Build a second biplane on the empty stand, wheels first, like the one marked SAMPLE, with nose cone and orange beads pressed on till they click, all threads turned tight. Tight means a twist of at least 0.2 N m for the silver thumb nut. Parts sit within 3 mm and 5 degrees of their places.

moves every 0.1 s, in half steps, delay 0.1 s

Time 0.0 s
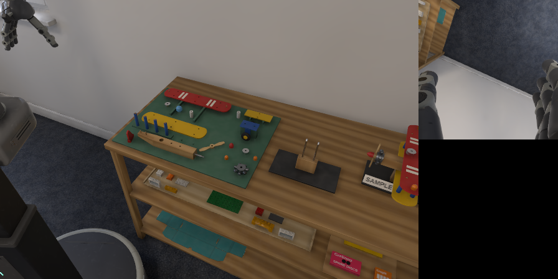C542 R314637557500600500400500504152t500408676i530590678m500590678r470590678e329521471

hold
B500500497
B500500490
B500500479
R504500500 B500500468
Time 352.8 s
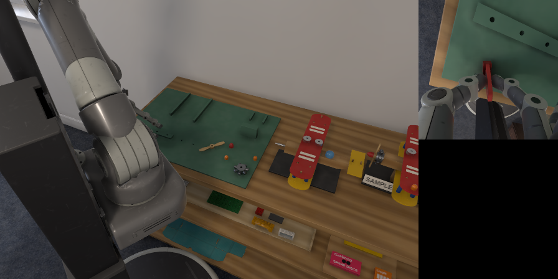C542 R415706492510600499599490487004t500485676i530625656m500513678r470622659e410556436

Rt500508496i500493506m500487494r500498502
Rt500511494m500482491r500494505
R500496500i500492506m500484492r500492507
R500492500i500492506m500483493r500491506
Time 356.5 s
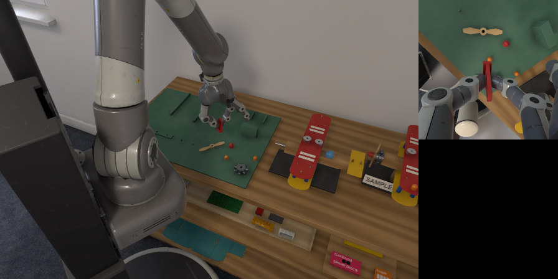C542 R509670464509599505590490543000t500487675i530595676m500510678r470595676e462527409

R598488471500484498500
R598490471500482498500
R600490471500482498500
R602490471500484498500e544514508
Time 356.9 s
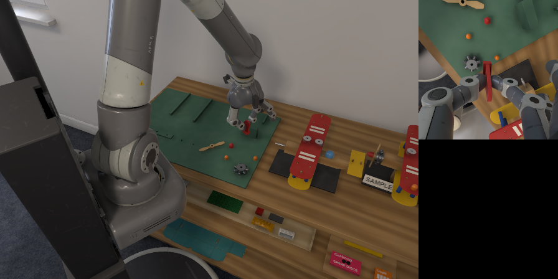C542 R532667457509599506583489554000t500487675i530595676m500510678r470595676e472528409

R600492471500484498500e546516508
R600494471500482498500e552518505
R600494469502484498500e556520503
R602494469502484498500
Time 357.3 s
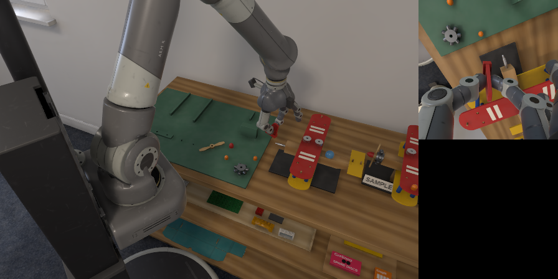C542 R554666450508599507575489565000t500487675i530595676m500510678r470595676e483532410

R600494471500482498500
R600496471500482500500
R602498471500484500500
R602500471502484498500
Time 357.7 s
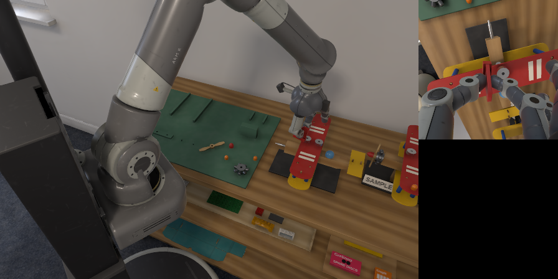C542 R577665444507599509566489575000t500487675i530595676m500510678r470595676e497538410

R600502471502484498500
R598504469500484498500
R598510471500484498500
R595516473502484498500
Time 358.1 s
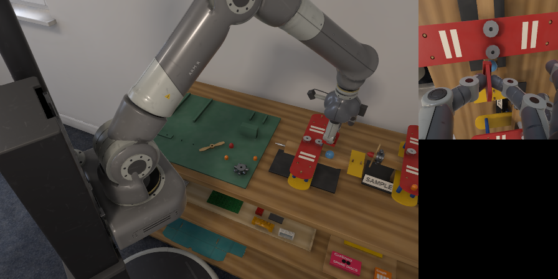C542 R599665437506599510555489582000t500487675i530595676m500510678r470595676e512548408

R583522476502486498500
R567524479500488498500
R545522486500492498500
R526516493502496498500
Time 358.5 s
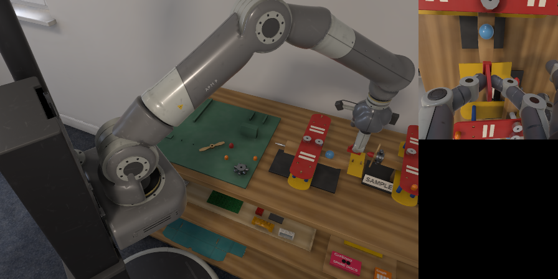C542 R618670431505599510546489588000t500487675i530595676m500510678r470595676e526561405

R512508497
hold
hold
hold
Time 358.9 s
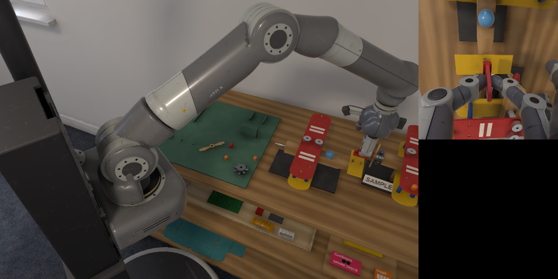C542 R621672430505599511544488589000t500487675i530595676m500510678r470595676e529564404

hold
R500504500
R500508500
R500514500
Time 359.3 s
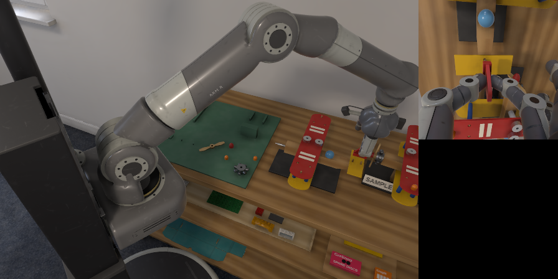C542 R621672430505599511544487589000t500487675i530595676m500510678r470595676e529564404

R500518500500498502500
R500518500
R500516500
R500510500
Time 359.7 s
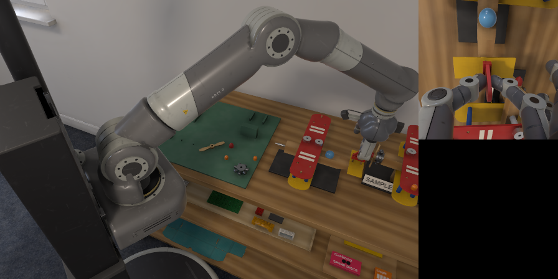C542 R621676430504599511543488589000t500487675i530595676m500510678r470595676e530566404

R500508500
hold
R500502500
hold
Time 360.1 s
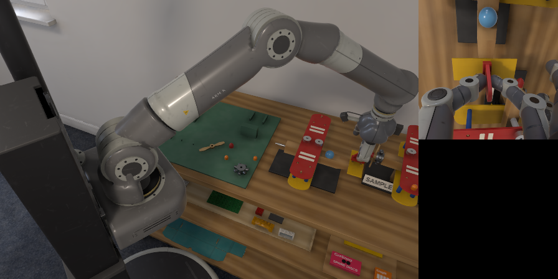C542 R621678430504599511543488589000t500487675i530595676m500510678r470595676e531567404

hold
R498502500498500498500
R496500500498502496500
R496500500500502496500
R500500500
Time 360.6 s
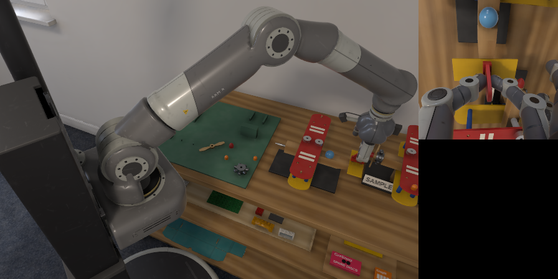C542 R621678430506599511544488589000t500487675i530595676m500510678r470595676e530566405

R500504500
R500506500
R500506500
R500506500
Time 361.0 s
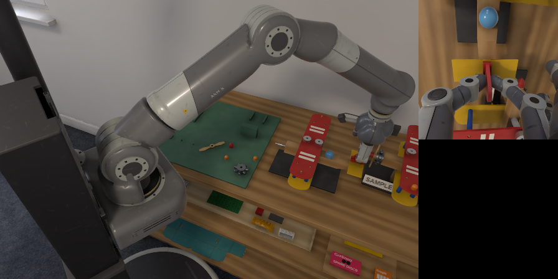C542 R621679430507599511544487589000t500487675i530595676m500510678r470595676e530566405

R500506500
hold
hold
hold
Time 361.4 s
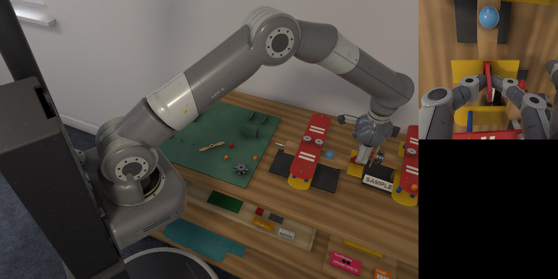C542 R621680430507599511544487589000t500487675i530595676m500510678r470595676e530566405

Rt500505498m500492496
Rt500501500m500499500
Rt500498500m500501500
Rt500497500m500502500
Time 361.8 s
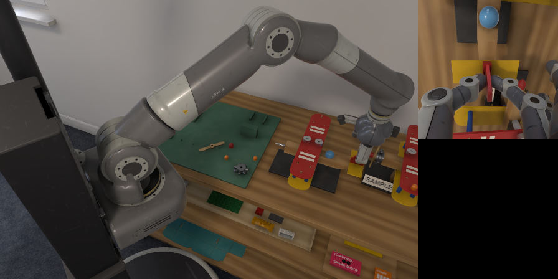C542 R621680430507599511544487589001t500486675i530595676m500511678r470595676e530566405

Rt500496500m500503500
Rt500493500i500509496m500507500r500509496
Ri500517491r500517491
Rt500496500i500517491r500517491
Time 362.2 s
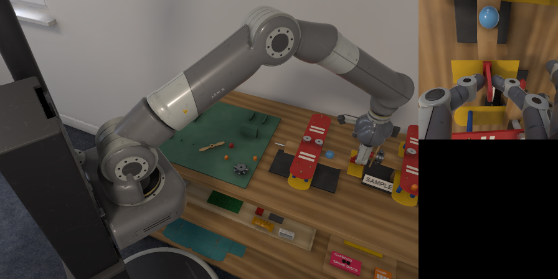C542 R621680430507599511544487589009t500482676i530596676m500515678r470596676e530566405

Ri500516490r500516489
Ri500515489r500514490
R500498500i500512491r500512491
R500494500
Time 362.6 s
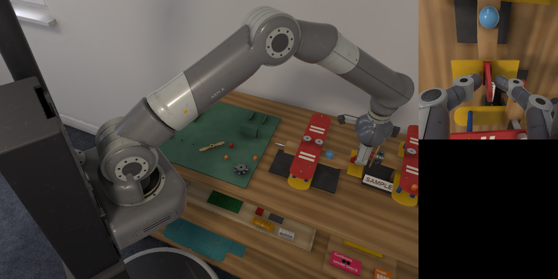C542 R621680430507599511544487589017t500479676i530617664m500519678r470616664e530566405

R498482498i500503497r500503497
R496470496i500502498r500502498
R490456498500496500500i500503497
R480444499498490500500i500505496e476468499
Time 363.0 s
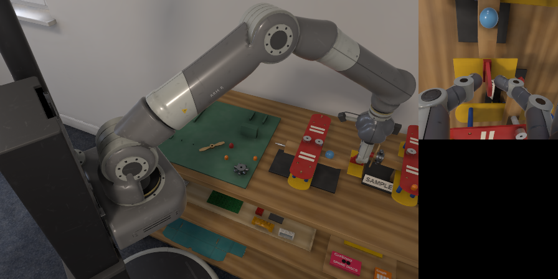C542 R621677430507599511544487589018t500478676i530622660m500519678r470623658e529564404

R464442502498480502500t500492500m500508500e466458498
R444450507498468502500t500483500i500503497m500517500
R427468511498456502500t500476500m500524500
R409486516496446502500t500480500
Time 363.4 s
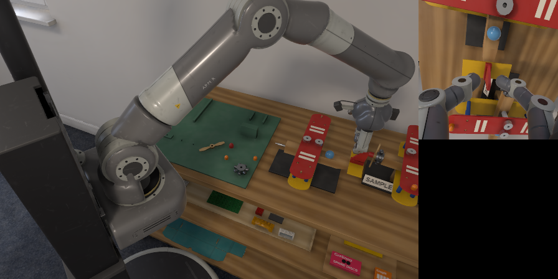C542 R612664431505599511529488595029t500473676i530625657m500525678r470624657e521554403

R401500517496442502500
R397510519496438502500
R397518519496438502500
R399524519496440502500
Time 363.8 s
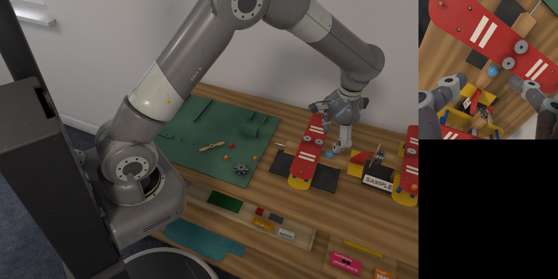C542 R591663434501600510485490598066t500454676i530625657m500544678r470624657e511544400

R399528519496442502500
R401530519496442502500
R403532519498442500500
R403536517498444500500
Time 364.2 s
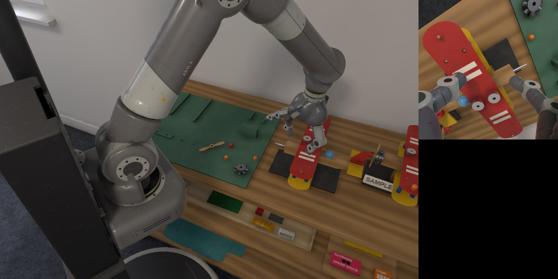C542 R571669438497600507447493585067t500454676i530625656m500544678r470624657e503538399

R403540517498444500500
R407544518498444498500
R411550516498448498500
R413556516498452498500
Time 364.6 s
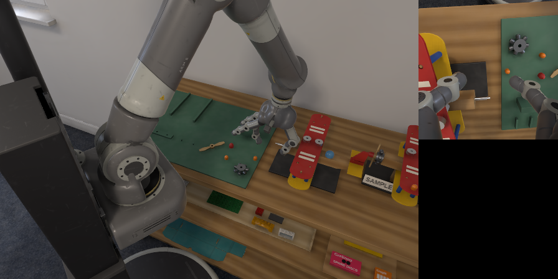C542 R550677442496600503416495553067t500454676i530625656m500544678r470624657e499535399

R425558514498458500500
R441556511500466500500
R458548506500476500500
R476536503500486500500
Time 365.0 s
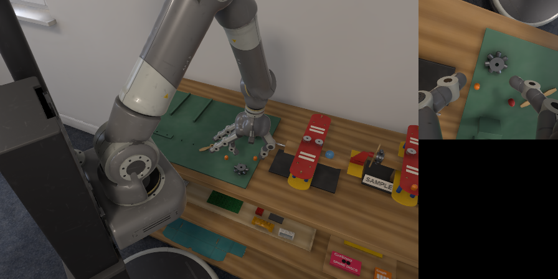C542 R531691446497600500402497518067t500453676i530625656m500544678r470624657e500538405

R488522501500492500500
hold
R500500500
hold
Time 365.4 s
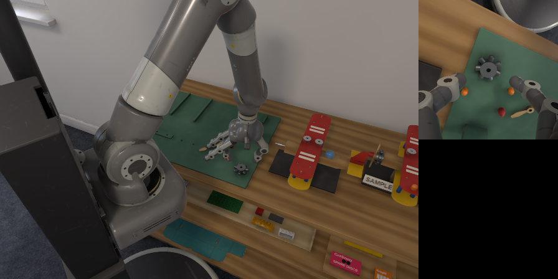C542 R527697446497600500401497510067t500453676i530625656m500544678r470624657e501540409

hold
R500506500
R500512500
R500522500e505512516
R500530500
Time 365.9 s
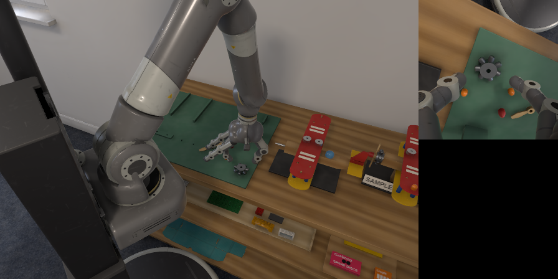C542 R527698446497600500401497510067t500453676i530625656m500544678r470624657e502541409

R500536502
R500538500
R498532500
R498524500
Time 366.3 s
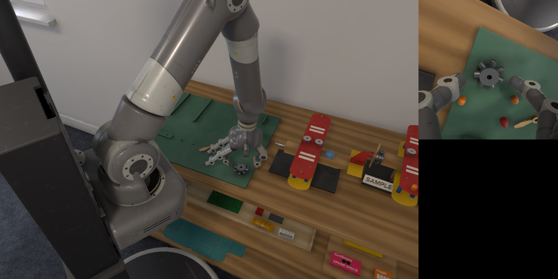C542 R527705446497600500401497510067t500453676i530625656m500544678r470624657e506546414

R500516498
R502508498
R500504500
hold
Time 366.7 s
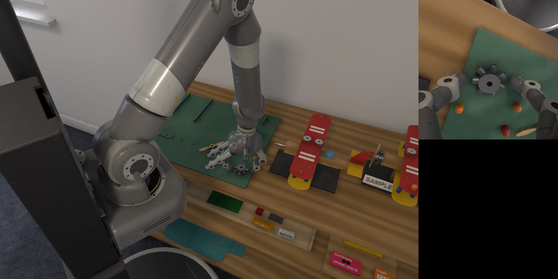C542 R527710446497600500401497510067t500453676i530625656m500544678r470624657e508549416

hold
Rt500504500m500496500
Rt500512500m500488500
Rm500488500
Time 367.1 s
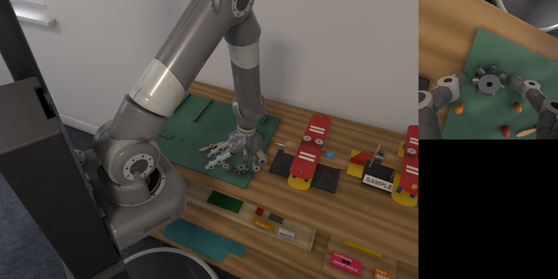C542 R527710446497600500401497510067t500454676i530625656m500544678r470624657e508549416

Rt500508500m500488500
R498500500t500503499i500499501m500498499r500499501
Rt500506498i500494505m500494498r500494505
Rt500511497i500493506m500489496r500493506
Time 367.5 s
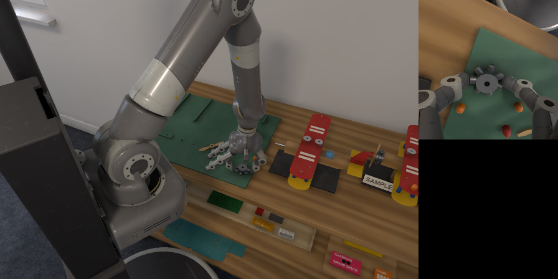C542 R527710446497600500401497510051t500458676i530625657m500532678r470624657e508549416

Rt500512497i500493506m500488496r500492506
Rt500516497i500492506m500486496r500492506
R496496500i500492506m500487497r500492506
R496490502i500492506r500492505
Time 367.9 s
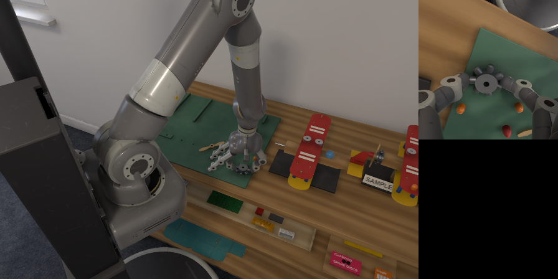C542 R527710446497600500401497510047t500459676i530616664m500529676r470615665e508549416

R496480502i500492505r500492505
R500472500t500512498i500492505m500484496r500492505
R500468498i500492505r500492505
R500466498i500492505m500483495r500492505
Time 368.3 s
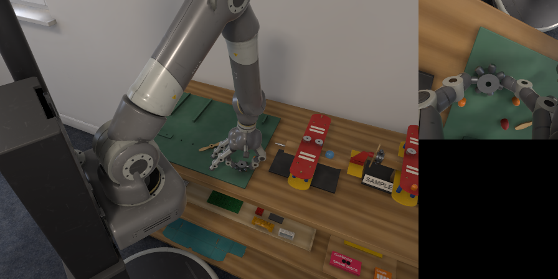C542 R527705446497600500401497510047t500462676i530606671m500531678r470606671e506546414

R500472500i500493504r500492504
R500482502
hold
R500498500i500498500r500497501
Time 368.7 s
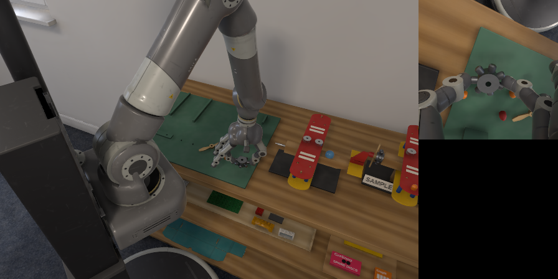C542 R527700446497600500401497510047t500462676i530599675m500531678r470597675e503542411

hold
Ri500498501
R502500500500498500500i500497501
R504498504494492502500
R508498508488486503500
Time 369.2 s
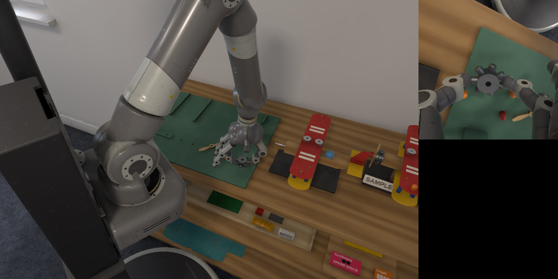C542 R527700446497600500401497510047t500462676i530596676m500531678r470594676e503542410

R511498515478476505500
R517496521466464506500
R521494527456454504500
R523494531448448501500e479558601
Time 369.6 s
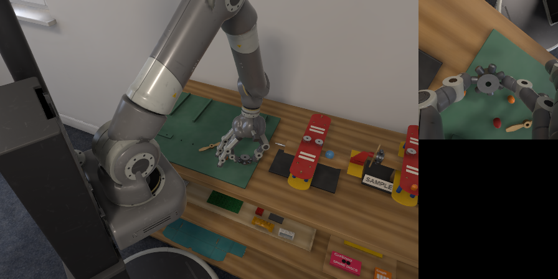C542 R530699449495598483401493491047t500462676i530594676m500531678r470594676e504547418

R522496533444446495500
R520496533442446489500
R521496531441446483500
R521498531441446477500
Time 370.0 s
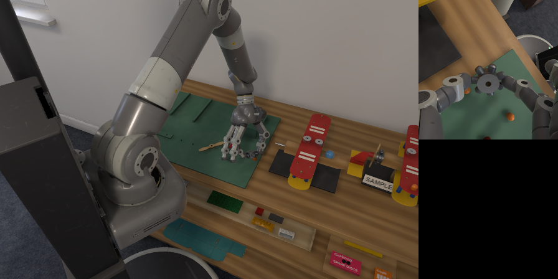C542 R535698455511583446411484457046t500462676i530594676m500531678r470594676e498561440

R521498531443448469500
R521498529448448463500
R521500527450448458500
R521500527454448452500
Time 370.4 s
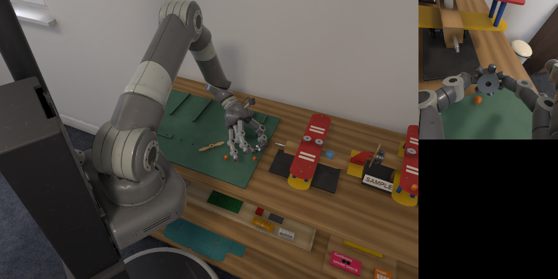C542 R542696462555545430432476431046t500462676i530594676m500531678r470594676e480580460

R519500523464452452500
R517498519472460459500
R513498513481470469500
R508500508489480479500
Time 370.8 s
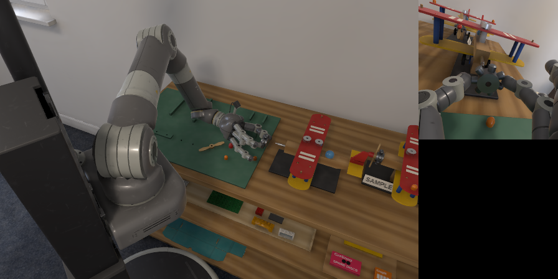C542 R547695467584506445448476418046t500462676i530594676m500531678r470594676e460601471

R504500502494490490500
R502500500
hold
R500500500500500498500
